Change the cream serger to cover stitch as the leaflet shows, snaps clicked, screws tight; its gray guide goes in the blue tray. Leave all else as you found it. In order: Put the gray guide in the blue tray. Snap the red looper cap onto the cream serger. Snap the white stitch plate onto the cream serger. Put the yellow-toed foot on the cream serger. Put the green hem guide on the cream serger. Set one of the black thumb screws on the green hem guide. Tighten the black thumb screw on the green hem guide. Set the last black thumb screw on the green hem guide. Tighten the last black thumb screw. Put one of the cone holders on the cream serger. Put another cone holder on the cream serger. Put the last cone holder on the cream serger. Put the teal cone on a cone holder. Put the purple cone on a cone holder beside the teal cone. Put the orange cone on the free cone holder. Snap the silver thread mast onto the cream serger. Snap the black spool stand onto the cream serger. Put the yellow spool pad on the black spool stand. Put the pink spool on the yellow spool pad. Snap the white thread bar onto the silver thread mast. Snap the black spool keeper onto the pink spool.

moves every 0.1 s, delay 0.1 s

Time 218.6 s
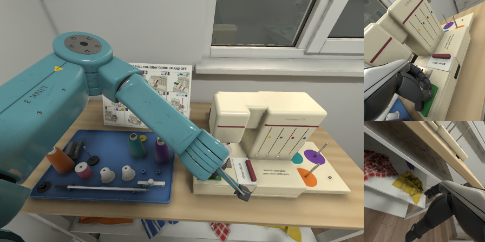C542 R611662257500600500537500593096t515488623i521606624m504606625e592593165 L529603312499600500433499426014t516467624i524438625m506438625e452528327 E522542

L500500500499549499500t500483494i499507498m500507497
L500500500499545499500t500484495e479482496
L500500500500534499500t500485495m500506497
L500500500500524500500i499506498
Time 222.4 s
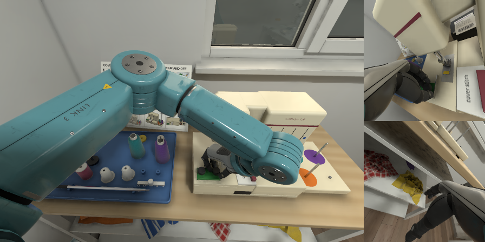C542 R611662256500600500537500593096t515488623i521606624m504606625e592593165 L529603312499600500574500433018t515469625i524437625m507436626e484536318 E522542

L500500500500516500500t502481494i498507498m499509496
L500500500500537500500t503479492i498509497m499510495
L499500500500547500500i498510497m499511496
L499499500500549500500t501482493m500510496e474481510
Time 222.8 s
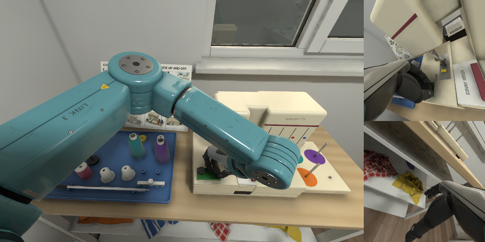C542 R611662256500600500537500593096t515488623i521606624m504606625e592593165 L529603312500600500540500408014t516467624i523437625m506438625e479533320 E522542

L499499501500550500500t501482494
L500499501500550500500
L500499501499549500500e460487509
L500499500499549500500t500482494i499508498m500508497
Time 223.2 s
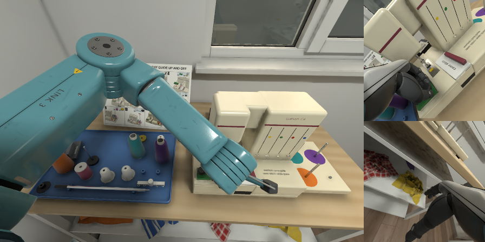C542 R611662256500600500537500593096t515488623i521606624m504606625e592593165 L529603312499600500469500405014t516467624i523438625m506438625e464527324 E522542

L500499500500549500500e456491505
L500499500499549500500t499483494m500507497e458490502
L500500500499549500500t499484495i499507498e464487499
L500500500499548500500t499485495
